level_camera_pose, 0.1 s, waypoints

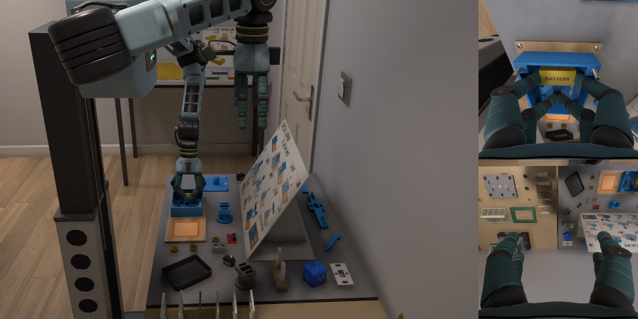R 25 280 812, 0 100 0, -7 0 100, 112, tips 19 -66 131, 19 66 131, -19 66 131, -19 -66 131. L -154 730 1246, -2 97 -24, 100 4 7, 42, tips 19 28 130, 19 -30 131, -19 -5 130, -19 5 130. Base. Camera 1572, 1 43 90, 100 -2 0
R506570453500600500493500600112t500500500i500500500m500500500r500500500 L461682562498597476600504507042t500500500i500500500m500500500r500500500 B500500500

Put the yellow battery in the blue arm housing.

L461684561501599483600500507028t500477493i500537485m500529480r500471480
